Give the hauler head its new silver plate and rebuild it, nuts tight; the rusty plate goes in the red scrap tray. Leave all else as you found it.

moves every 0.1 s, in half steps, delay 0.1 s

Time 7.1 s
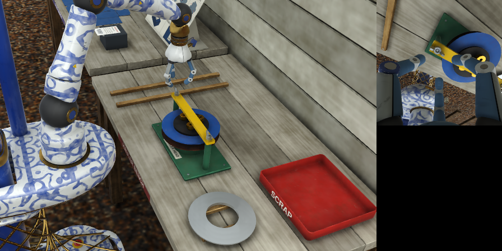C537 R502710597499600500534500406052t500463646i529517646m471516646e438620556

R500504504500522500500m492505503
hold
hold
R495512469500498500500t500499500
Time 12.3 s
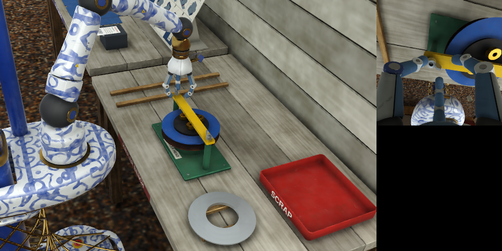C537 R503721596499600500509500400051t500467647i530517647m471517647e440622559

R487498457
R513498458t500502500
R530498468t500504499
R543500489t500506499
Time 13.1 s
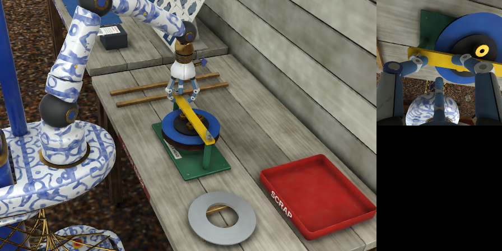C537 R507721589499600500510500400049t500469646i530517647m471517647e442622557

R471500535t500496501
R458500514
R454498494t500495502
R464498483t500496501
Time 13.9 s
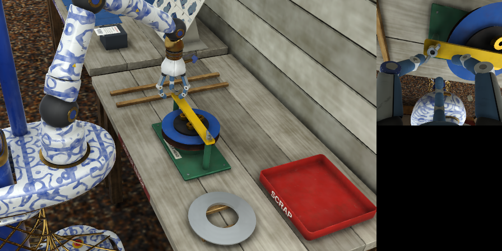C537 R498721593499600500509500400054t500462647i530517647m471517647e437620555

R502500501t500504499
R513504530t500505499
R522508557
R523510546
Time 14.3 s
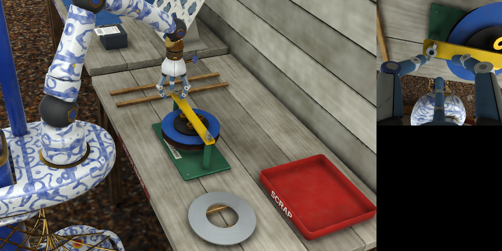C537 R499721594499600500509500400052t500465647i530517647m471517647e438621557

R513508515t500499500
R505504498t500499500
hold
hold
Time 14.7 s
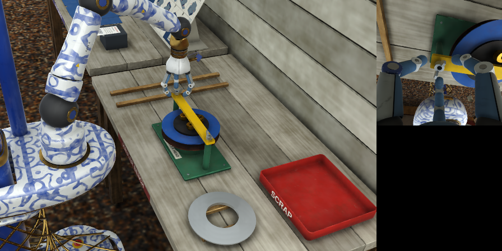C537 R502723600499600500510500400051t500466646i530517647m471517647e441624561

hold
R501498498500498500500t500502500i497498500m503498500
Rt500505500i495497500m505497500
R500500500500496500500i495497500
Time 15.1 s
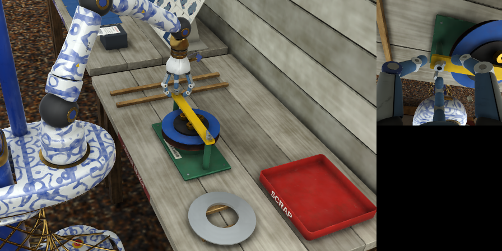C537 R502723600499600500510500401047t500468646i527516647m473515647e441624561

Rt500505500i495497500m505497500
R500500500500496500500t500505500i495497500m505497500
Rt500505500i495497500m505497500
R500498500500496500500t500505500i495497500m505497500
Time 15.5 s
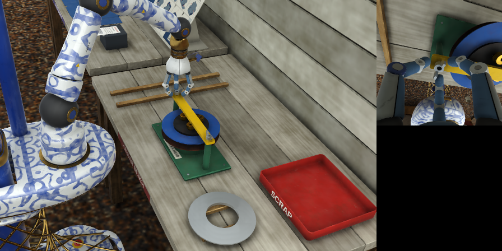C537 R502723600499600500513500401033t500475646i521512647m479512647e441624561

Rt500505500i495497500m505497500
R500500500500496500500t500505500i495497500m505497500
Rt500505500i495497499m505497499
R500500500500496500500t500505500i495497499m505497499
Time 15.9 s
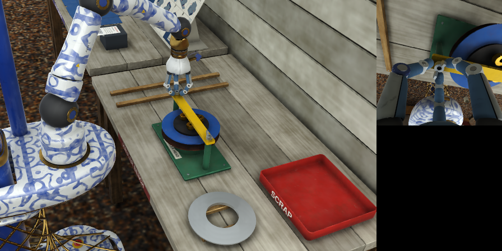C537 R502723600499600500515500401022t500480646i516509647m484509647e441624561

Rt500505500i495497500m502498500
R500500500500496500500t500502500i495497500m499500500
R500500500500488500500t500499500i495496500m499500500
R499500502500450500500t500505498i495496497m506496497
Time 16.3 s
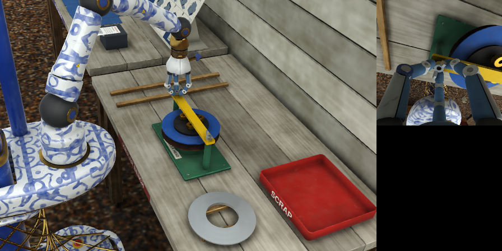C537 R502723599499600499518500402017t500483647i513509648m486509647e441624561

R497500501500408500500t500510496i490493494m511493495
R498500499500386500500t500513494i487489490m515492492
R500498500500382500500t500511495
R500498500500380500500i487488491m513493493e510498487
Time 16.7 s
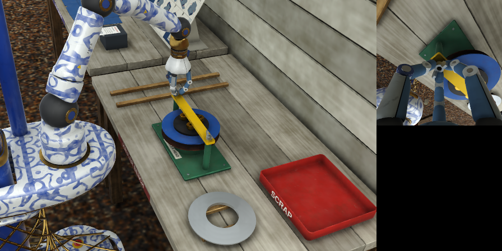C537 R502723600500600499575500433013t500485646i512509647m488507646e443623558

R500498500502380501500i488488491
R498498499500380500500
R498498499500380500500
R497498501499380502500
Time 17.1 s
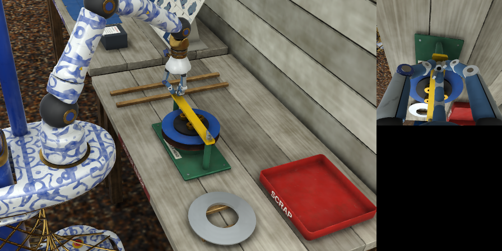C537 R502723600500600500599500515013t500485646i512509647m488507646e445623555

R498498499499380502500
R498498499500380500500i488487491
R498498499500380500500
R498498499499382502500
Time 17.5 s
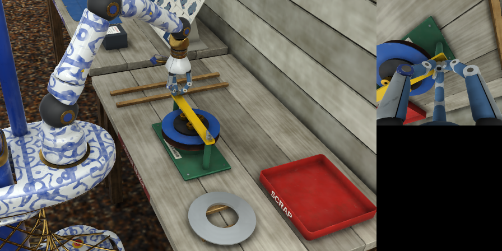C537 R502723600500600500552500586013t500485646i512509647m488508646e448623552

R498498499499382502500
R498498499500380500500
R498498499500380500500
R498496499499382502500
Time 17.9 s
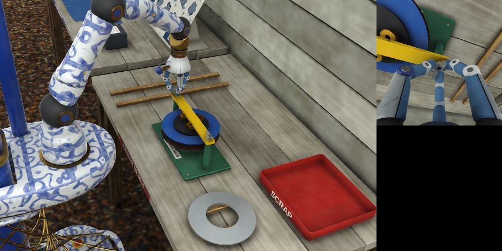C537 R502722600500600499457500591013t500484647i512508647m488507646e452623547

R501494498499390502500
R501496498500430500500i488488492m511492494
R500498500502472501500
hold
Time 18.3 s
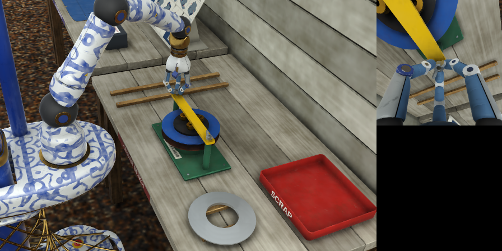C537 R502721600500600499418500557013t500484647i513507647m489507646e454623545

R501500498500502500500
hold
hold
R485480509500538500500
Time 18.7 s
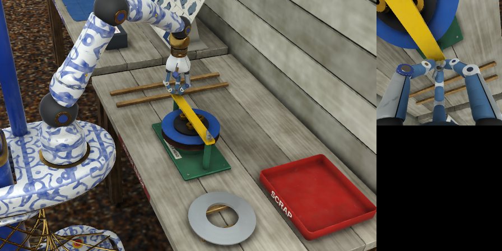C537 R502721600499600500418500557013t500484647i513507647m489507646e454623545

R467464518500578500500
R451468526500600500500t500512494m509492494
R445486530500606500500
R444500531500608500500
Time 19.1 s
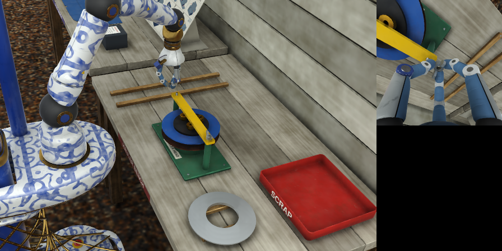C537 R495716604500600500460500592013t500484647i513507647m489506646e448621546

R444512531500608500500
R446536530500606500500
R453564525500600500500
R471592515500578500500
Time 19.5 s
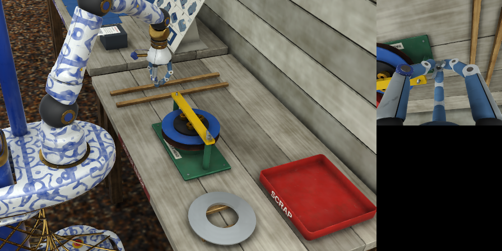C537 R483721610500600499536501593013t500483647i513507647m489506646e442620551

R486610507502552501500
R495614502502536501500
R498608499500530500500m508493495
R501590498500522500500
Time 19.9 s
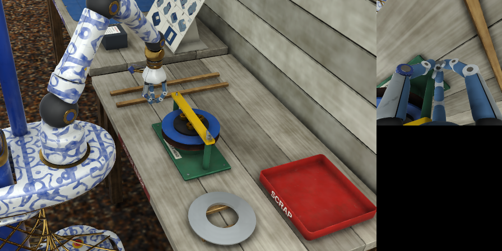C537 R480744612500600499568501573013t500483647i513507647m489506646e446626561

R501570498502516501500
R501550498503512499500
R500534500501508498500
R500518500500504500500
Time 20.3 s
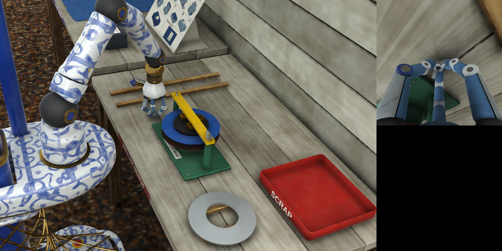C537 R480758611500600499576501565013t500483647i513507647m489506646e450633568

hold
hold
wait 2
Rt501510495i491491494m505495497
Rt500503499i497497498m502498499
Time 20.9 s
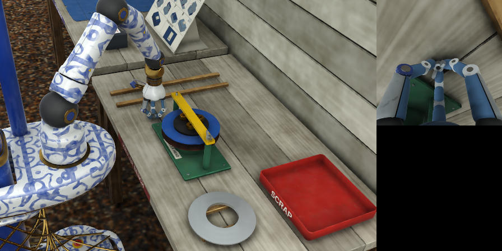C537 R480760611499600499577501564013t500483647i513507647m489506646e451634569

Rt500499500i501500500m499500500
Rt500499500i501501500m499501500
Rt500499500i501501500m498501500
Rt500498500i502501500
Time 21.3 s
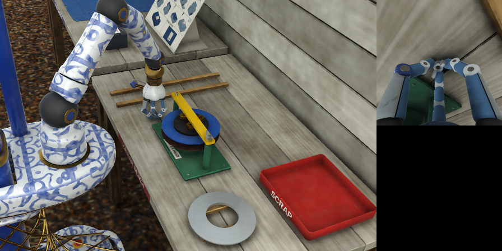C537 R480760611499600499577501564017t500481647i514508647m487507646e451634569

Rt500495500i506503500m495503500
Rt500490499i510506499m490506500
Rt500486499i513508499m486508500
Ri511507500m487508501
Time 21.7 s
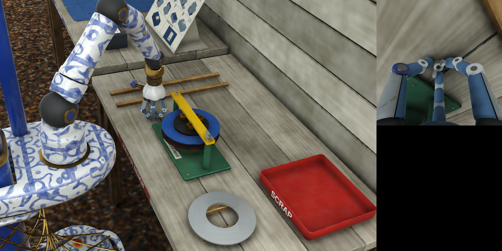C537 R480760611499600499577501564028t500476647i519511647m482510646e451634569

Rm492505500
hold
hold
hold
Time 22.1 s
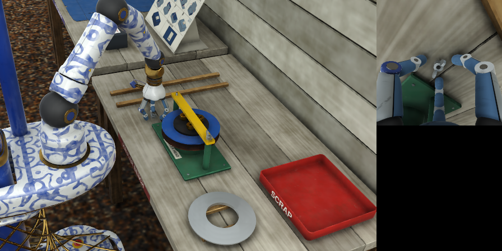C537 R480760611499600499577501564053t500465646i530517647m470517646e451634569

R500452500i499499500
R500404500500504500500t500504499i494497498m505497499e459452464
R498380499501514498500t500501500i499500500m500500501e452448456
R500380500500524500500
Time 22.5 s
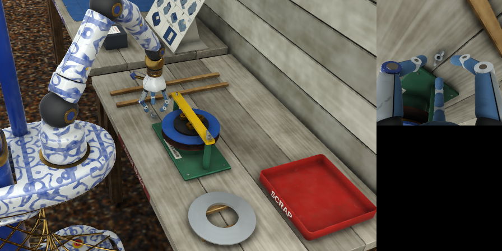C537 R480747611500600500578500562048t500467646i527516646m472516646e447629565

R503380497499538502500m498501501
R507382490499552502500
R522396466498568499500i501500500
R541418440498578499500
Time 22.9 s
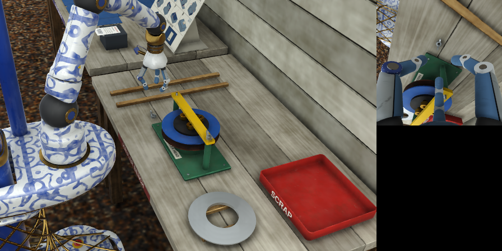C537 R481722610500600500594500535051t500466646i529517647m471517647e438620555

R556450416499578502500
R564476404499574502500
R568492399499570502500
R568496399498568499500
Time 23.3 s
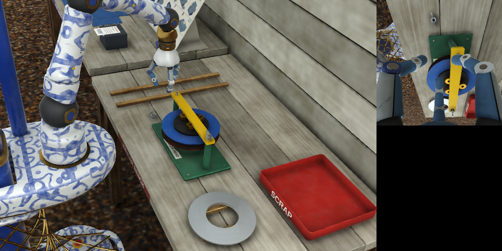C537 R493713592499600500598501480052t500466646i529517647m470517647e436616546

R569496398498566499500
R567496399498566499500
R568498399498568499500
R568498399498568499500
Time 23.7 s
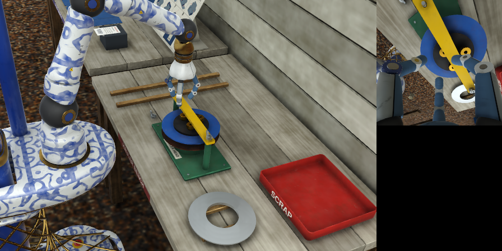C537 R510712568499600500572501431052t500466646i529517647m470517647e441616542

R568496399500566500500
R566496400498566499500
R562496408498562499500
R556498418499556497500
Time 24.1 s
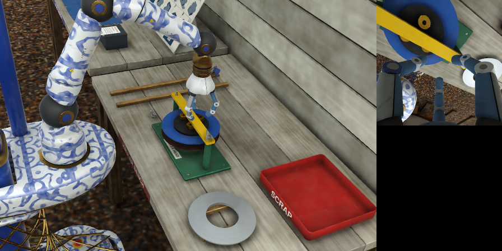C537 R522711550499600500536501407052t500466646i529517647m470517647e447618541

R544498434499542497500
R529498456498528499500
R515498478498516499500
hold
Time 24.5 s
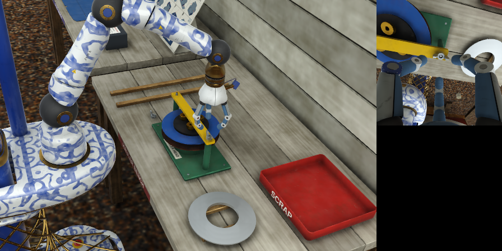C537 R531711537499600500509500400052t500466646i529517647m470517647e454622540

hold
hold
R494512471500500500500
R487526441
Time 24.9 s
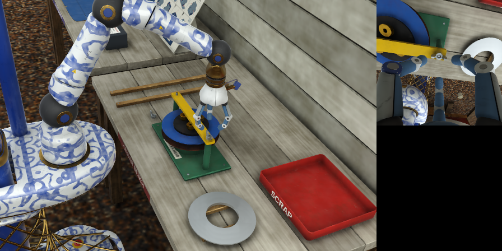C537 R531711537500600500508500400052t500466646i529517647m470517647e454622541

R487534437500502500500
R491538452
R495536473500502500500
R498530490
